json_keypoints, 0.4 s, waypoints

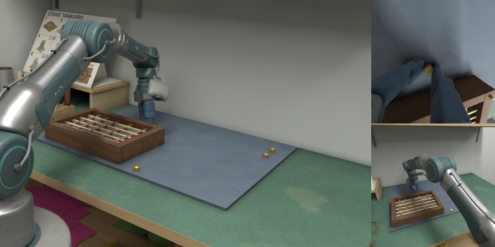R 708 134 22, -11 -19 -98, -49 -85 22, 22. Base. Camera -371 -696 506, 80 51 -32, 55 -83 6
{"arm": {"points": [720.6, 157.2, 138.7, 717.8, 152.3, 17.0, 697.2, 116.6, 26.2]}, "base": [0.0, 0.0, 0.000]}

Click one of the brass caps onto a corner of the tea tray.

{"arm": {"points": [720.3, 157.7, 138.6, 712.4, 143.0, 19.4, 702.6, 125.9, 23.8]}, "base": [0.0, 0.6, 0.000]}
